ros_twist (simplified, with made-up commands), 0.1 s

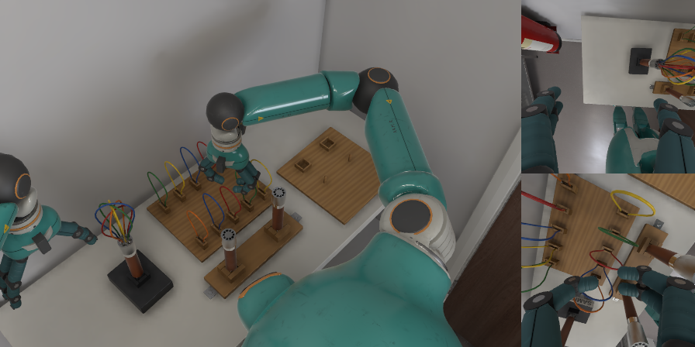R 447 -194 161, 0 1 -100, -90 -43 -1, 24, tips 0 -21 130, 12 20 131, -12 20 130. L 430 209 352, 2 1 -100, 0 -100 -1, 126, tips 0 75 145, 12 -74 147, -12 -74 147. Base. Camera -105 275 1155, 42 -43 -80, -72 -70 0

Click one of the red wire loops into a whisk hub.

right_twist: {linear: {x: 0.004, y: 0.004, z: -0.035}, angular: {x: 0.00, y: 0.00, z: 0.05}}
right_gripper: {position: 0.023}
right_thumb: {thumb_x: 0.000, thumb_y: 0.000, thumb_z: 0.000}
right_index: {index_x: 0.000, index_y: 0.000, index_z: 0.000}
right_middle: {middle_x: 0.000, middle_y: 0.000, middle_z: 0.000}
left_twist: {linear: {x: 0.000, y: 0.000, z: 0.000}, angular: {x: 0.00, y: 0.00, z: 0.00}}
left_gripper: {position: 0.126}
left_thumb: {thumb_x: 0.000, thumb_y: 0.000, thumb_z: 0.000}
left_index: {index_x: 0.000, index_y: 0.000, index_z: 0.000}
left_middle: {middle_x: 0.000, middle_y: 0.000, middle_z: 0.000}
cmd_vel: {linear: {x: 0.000, y: 0.000}, angular: {z: 0.00}}
